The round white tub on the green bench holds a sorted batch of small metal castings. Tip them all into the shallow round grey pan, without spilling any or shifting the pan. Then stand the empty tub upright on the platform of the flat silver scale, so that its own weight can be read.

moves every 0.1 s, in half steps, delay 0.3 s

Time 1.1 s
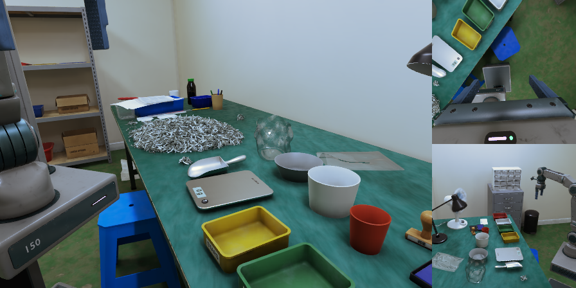C519 R459496325499600500465500406110e393450381

hold
R512506507500498497500
R533516516499496494496
R559526528498492493500
R578536537499490492494
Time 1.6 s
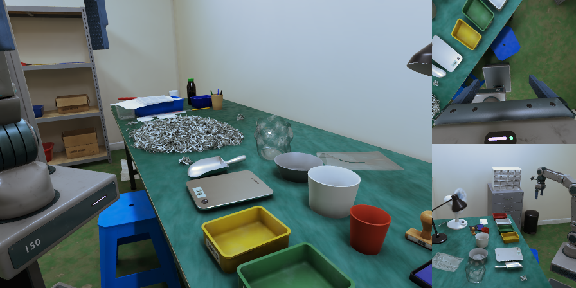C519 R460496326500600500465500406110e393450381

R589540545499488489500
R593542546498488486492
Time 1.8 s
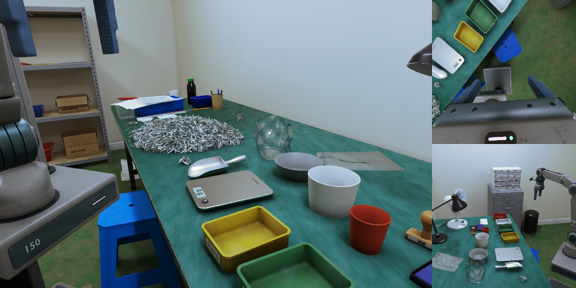C519 R465499328503600500468500405106e394450381

R595544547498488486500
R596546546500486487490
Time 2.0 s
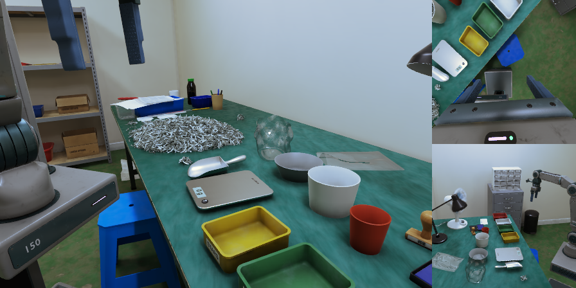C519 R475503333506600499472501404100e398451381

R596544546501486486500
R596542549499486484489
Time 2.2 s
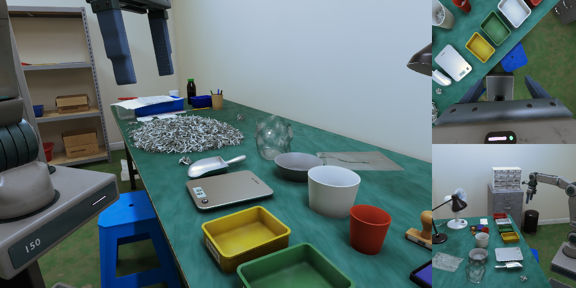C519 R485508338511599499476502403092e401452380

R595544547499486484500
R595544547501486486489
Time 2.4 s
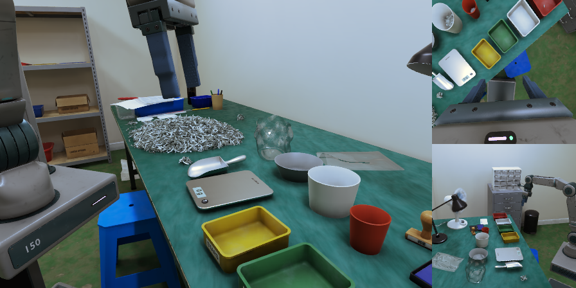C519 R495513343516599500482503402082e406454379

R595546547501486486500
R595546547502486484489
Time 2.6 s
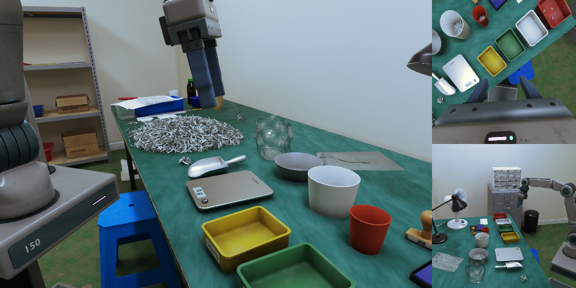C519 R505517348521598500487503401071e411456379

R595546547502486484500
R594546545502486484491
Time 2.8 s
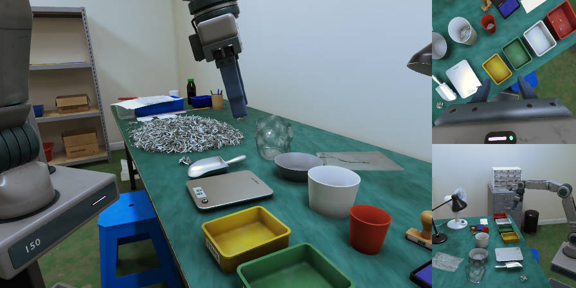C519 R515522353526597502492504400060e417458378

R592548548502484484500
R592548548503484482494
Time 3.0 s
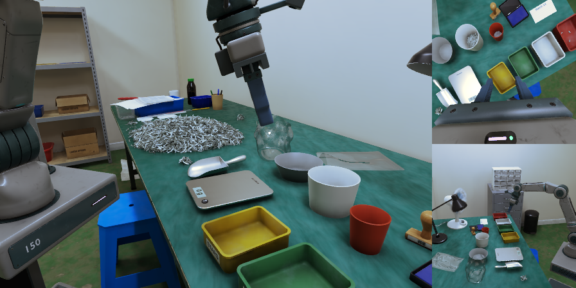C519 R525527358531595504498505400049e423462377

R592548548503484482500
R592550545505484481500
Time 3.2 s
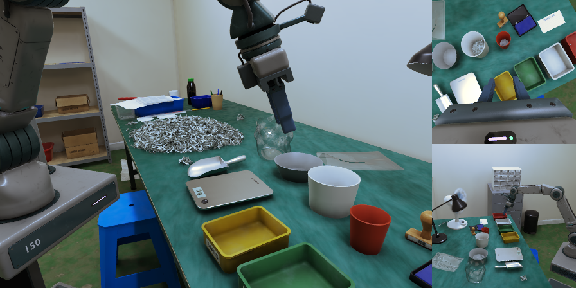C519 R535532363536593507504506400040e429466376

R590552546506482479500
R589554545506480479500
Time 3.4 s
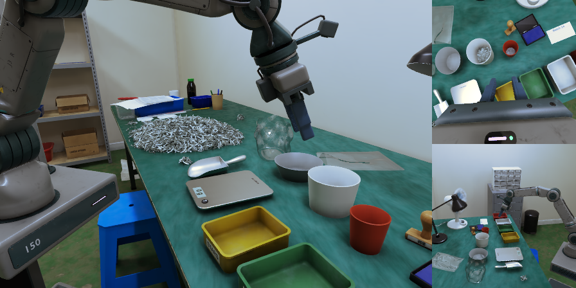C519 R545538368541591510510507401034e436471376

R586558546507478478500
R583562543510476477500
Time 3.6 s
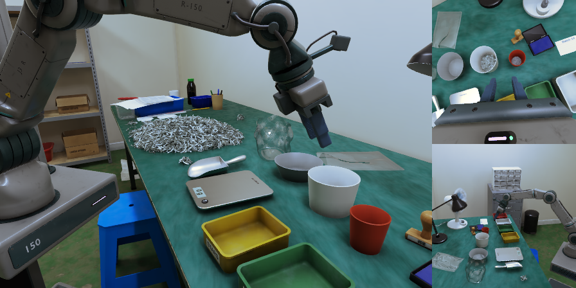C519 R555543373546587515517508402034e442476375

R569558535510476477500
R552552527510478477500
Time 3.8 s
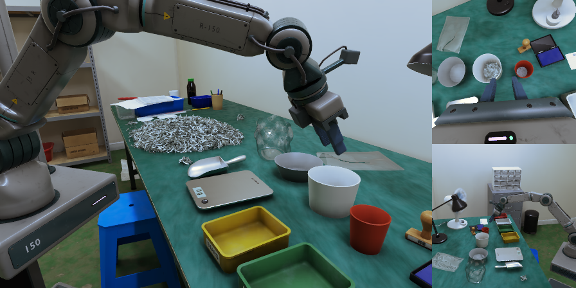C519 R564549379551583521525509404034e448484373

R534540518509482482500
R520530510508486486500
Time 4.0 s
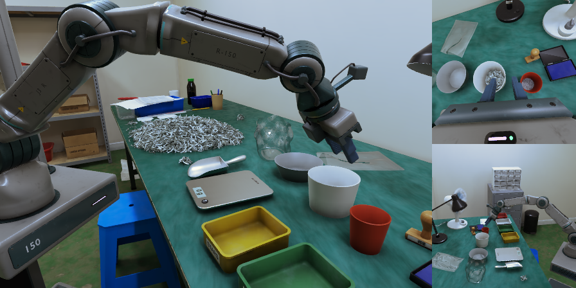C519 R572556383555578529535510407034e453492370

R509518504506490492500
hold
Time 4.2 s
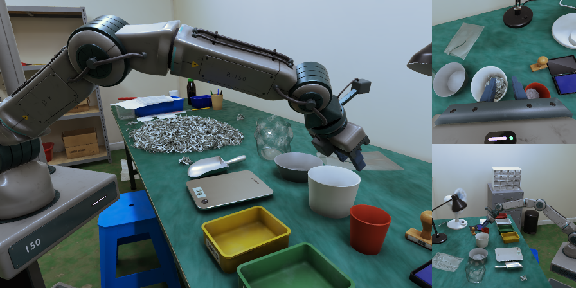C519 R576561385558574535542511410034e456498367

R500500500
hold
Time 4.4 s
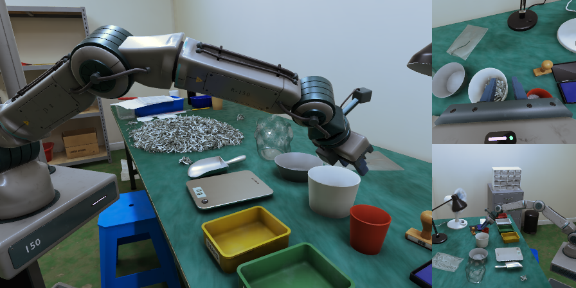C519 R577563386559571539546511412034e457501364

hold
R503516502
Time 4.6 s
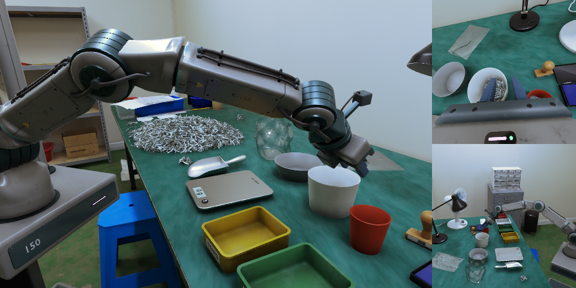C519 R577563386559571540546511412034e457502364

R508542506498500499500
R513562510
R514566511
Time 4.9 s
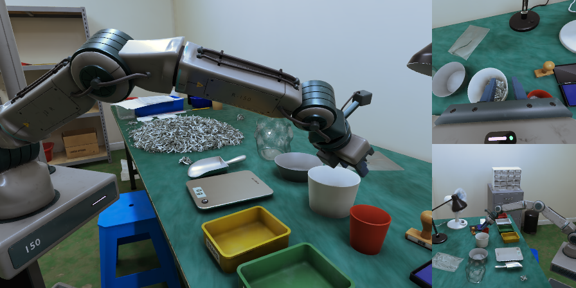C519 R577564386559571540546511412034e457502364

R514556508
R511546506
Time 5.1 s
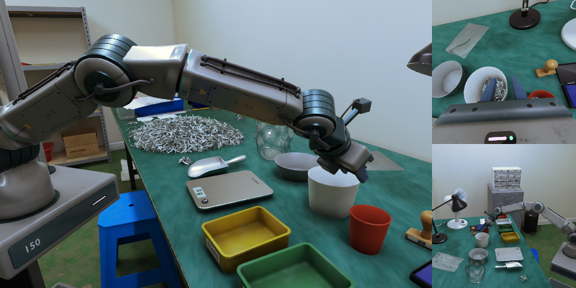C519 R578570387559571540546511412034e459506364

R505528504
hold
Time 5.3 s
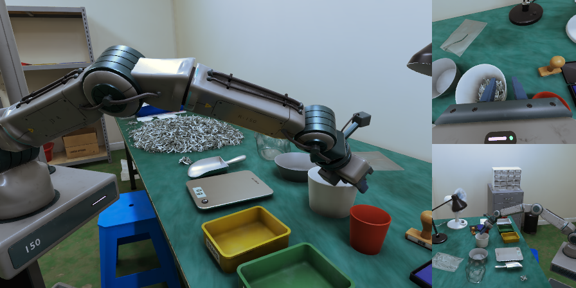C519 R580577388559571540546511412034e461510365

R500500500
R500498500500500500466
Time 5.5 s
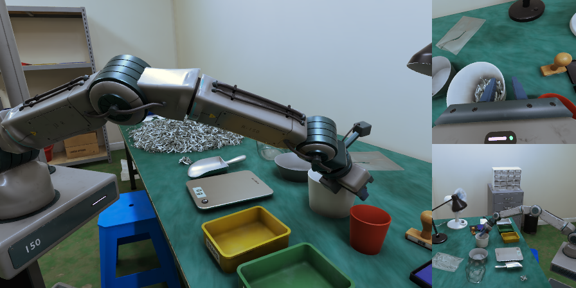C519 R581580389559571540546511412034e462513365

R500500500
hold
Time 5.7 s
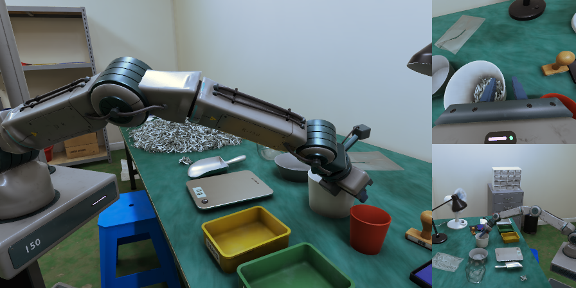C519 R581580389559570540546511412034e462513365

hold
hold
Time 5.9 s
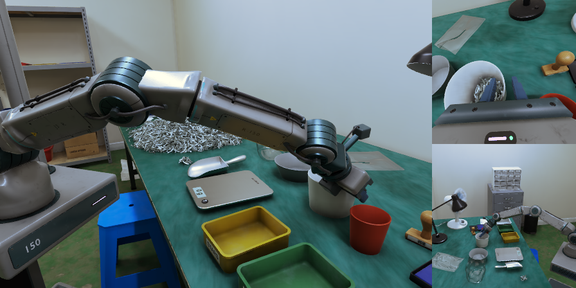C519 R581580389559570540546511412009e462513365

hold
hold
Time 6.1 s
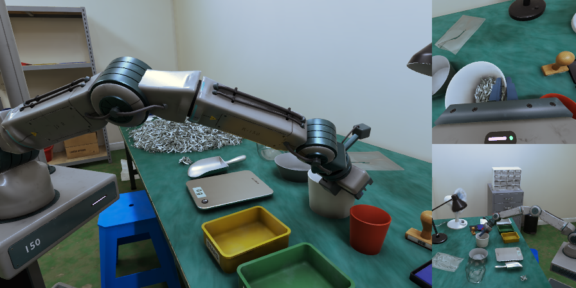C519 R581580389559571540546511412009e462513365

R500482500
R500460500
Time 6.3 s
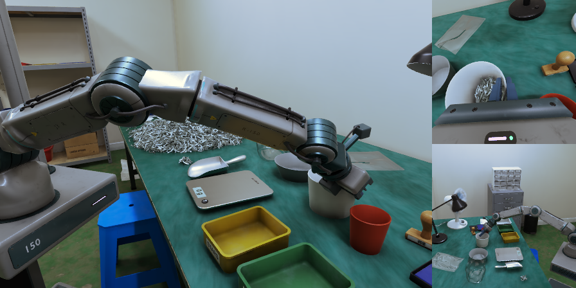C519 R581580389559571539546511412009e462513365

R500428503497500498500
R498412506494500498500
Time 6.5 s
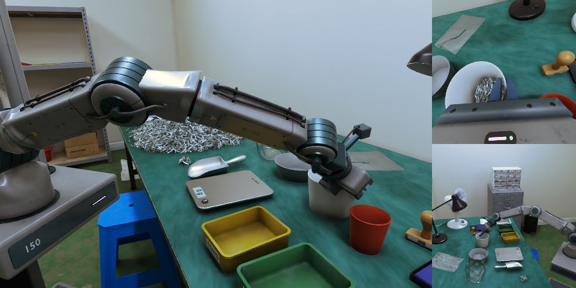C519 R581580389558571539546511412009e462512365

R495416516482500497500
R492436527471500498500
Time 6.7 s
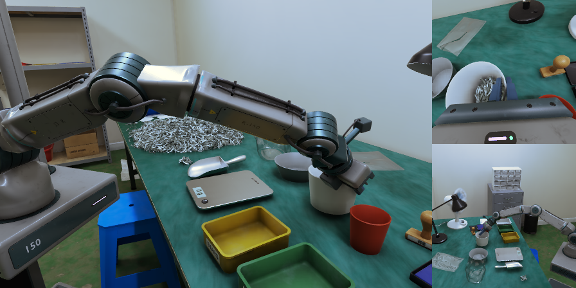C519 R581573389559571538546509412009e461509366

R492456537464500498500
R494470538462502496500
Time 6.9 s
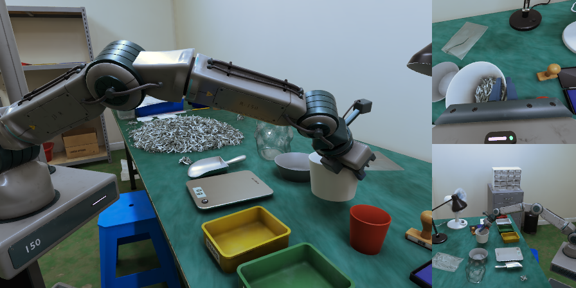C519 R580564390560572534547503412009e459503370

R492488540462502496500
R490498543464500498500
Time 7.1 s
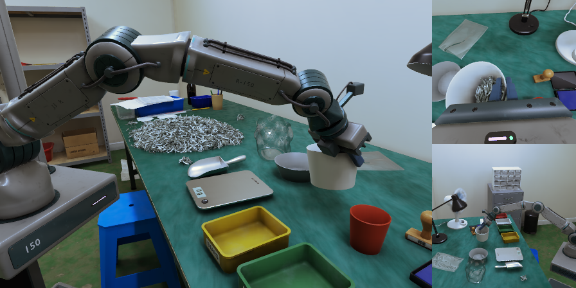C519 R580559394561576524547491412009e458497377

R490498543466498499500
R491488541467500497500
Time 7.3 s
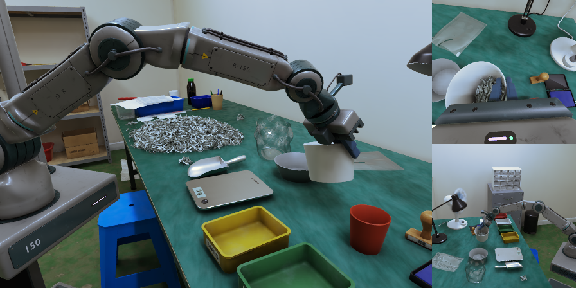C519 R579558397562577513545478414009e457493386

R493486535472500497500
R495490526481500498500
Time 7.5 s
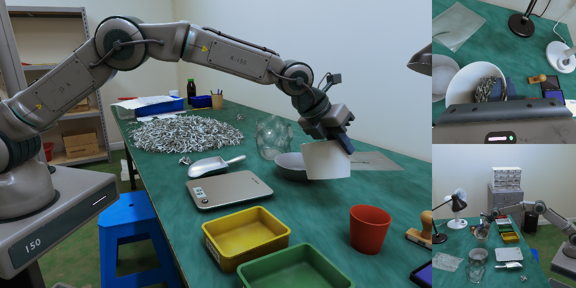C519 R578558402563578503546466418009e456491395

R497494510490500500500
hold
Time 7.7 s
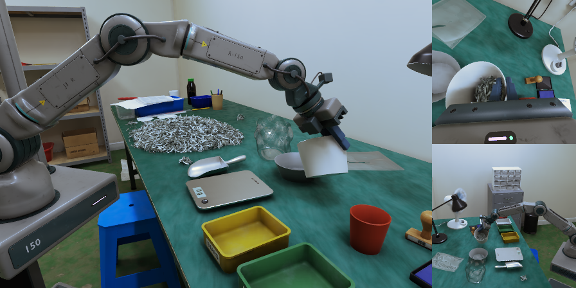C519 R577556406564577494545457422009e455490402

hold
hold
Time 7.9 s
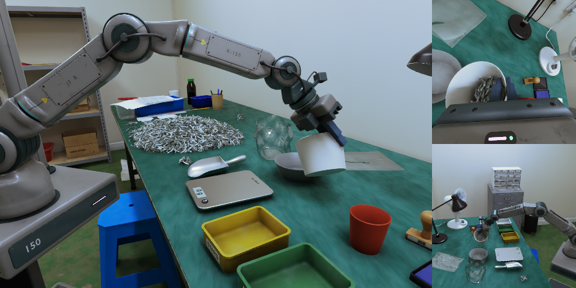C519 R577556407564576491545453424009e455490405

hold
hold
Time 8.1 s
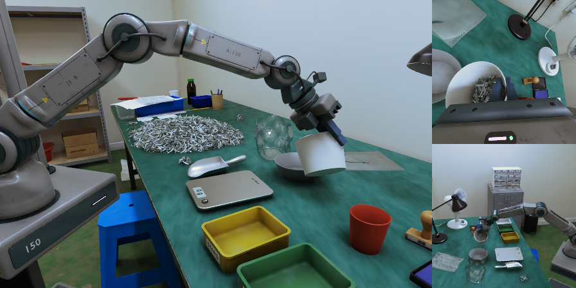C519 R577556407564576491545453424009e455490405

hold
hold
